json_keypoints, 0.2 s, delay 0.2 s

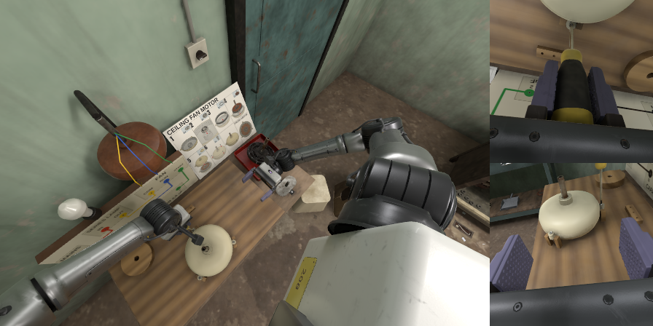R 277 -254 1002, 26 96 -9, 97 -26 0, 92. L 421 -3 1016, -1 0 -100, 17 99 0, 29. Base. Camera 193 -52 1676, 23 -37 -90, -85 -53 0
{"right": {"points": [245.9, -369.5, 1012.5, 223.1, -239.5, 1001.7, 331.4, -268.8, 1001.6]}, "left": {"points": [421.7, -2.8, 1135.6, 425.0, 21.0, 1015.6, 416.9, -27.2, 1015.7]}, "base": [0.0, 0.0, 0.000]}

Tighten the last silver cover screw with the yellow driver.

{"right": {"points": [245.8, -369.5, 1012.6, 223.0, -239.5, 1001.8, 331.2, -268.9, 1001.7]}, "left": {"points": [420.7, -3.6, 1132.6, 426.6, 5.1, 1012.7, 415.1, -11.3, 1012.6]}}
